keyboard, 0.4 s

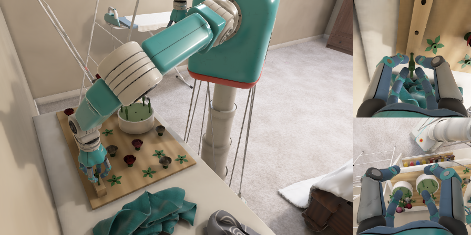R 22 350 1139, 0 100 1, -37 1 -93, 60, tips 0 -37 123, 36 0 123, 0 36 123, -36 0 123. L -240 624 543, 0 100 0, 3 0 100, 21, tips 0 17 123, 17 0 124, 0 -17 124, -17 0 123. Base. Camera 723, 2 58 82, 100 -4 0

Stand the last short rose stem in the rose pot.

L> a1 f2 x9 thumb 0 -5 0 index -6 0 0 middle 0 5 0 ring 4 0 0
